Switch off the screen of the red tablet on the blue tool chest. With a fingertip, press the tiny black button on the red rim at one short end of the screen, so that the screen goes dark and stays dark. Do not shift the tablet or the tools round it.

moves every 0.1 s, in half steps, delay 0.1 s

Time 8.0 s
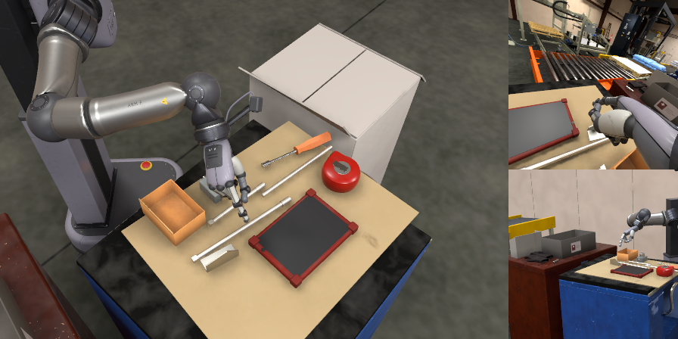C552 R497681375547588494484502401000t527566579i524592602m505534553r492531550e407663406

hold
hold
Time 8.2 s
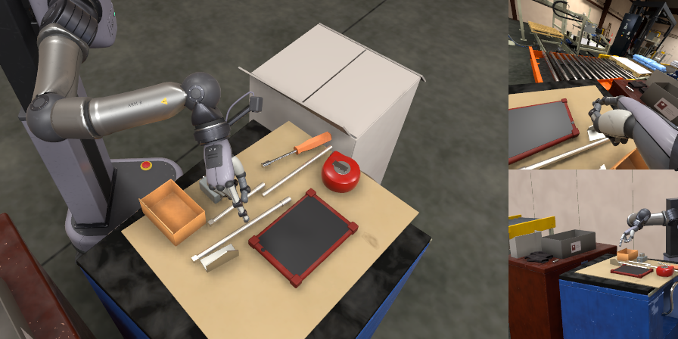C552 R497681375547588494484502401000t527566579i524592602m505534553r492531550e407663406

done
